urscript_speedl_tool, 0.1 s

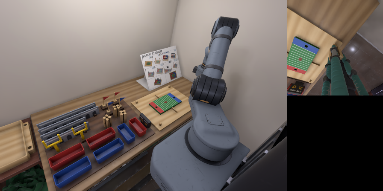R 417 599 797, -2 100 -2, 91 2 41, 42. Base. Camera 719, 4 63 78, 100 -6 0

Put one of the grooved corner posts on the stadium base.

speedl(in_tool([0.001, 0.010, 0.018, 0.00, 0.00, 0.00]), a=5)
rq_move(183)
set_base([0.000, 0.000, 0.00])
